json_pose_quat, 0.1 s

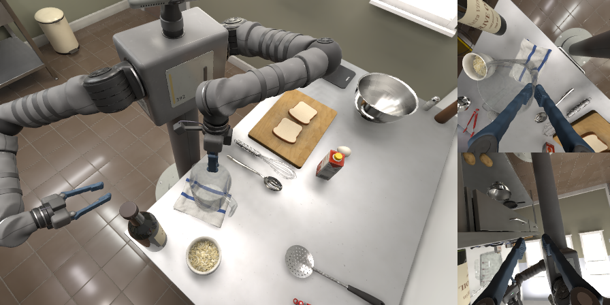R 150 -425 14, -4 92 -38, -100 -4 0, 38. L 370 -115 179, 12 -12 -99, -68 71 -17, 3. Camera 630 -335 815, -36 39 -85, 64 76 8
{"right": {"position": [0.150, -0.425, 0.014], "rotation": [0.385, -0.598, 0.577, 0.402], "gripper": 0.038}, "left": {"position": [0.370, -0.115, 0.179], "rotation": [0.035, -0.373, 0.924, -0.079], "gripper": 0.003}}

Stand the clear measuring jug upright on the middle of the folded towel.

{"right": {"rotation": [0.386, -0.598, 0.577, 0.402]}, "left": {"position": [0.358, -0.129, 0.170], "rotation": [0.034, -0.373, 0.924, -0.081], "gripper": 0.000}}
